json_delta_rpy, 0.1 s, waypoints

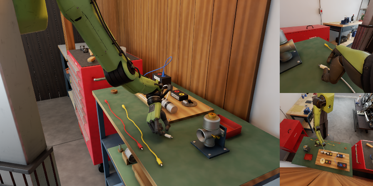R 227 -459 15, -21 -51 -83, -95 30 6, 10, tips 17 29 106, 18 65 108, 6 43 74, -10 40 66. Base. Camera -544 -542 518, 90 22 -38, 23 -97 -3

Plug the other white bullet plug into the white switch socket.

{"arm": {"position": {"x": -4.9, "y": -7.8, "z": -18.2}, "rotation": {"roll": -0.7, "pitch": -1.6, "yaw": -0.4}, "grip": 0.07, "thumb": {"thumb_x": 0.0, "thumb_y": 2.0, "thumb_z": -0.5}, "index": {"index_x": 0.0, "index_y": -2.5, "index_z": -0.5}, "middle": {"middle_x": 0.0, "middle_y": -0.1, "middle_z": 0.1}, "ring": {"ring_x": 0.0, "ring_y": 0.3, "ring_z": -0.3}}}
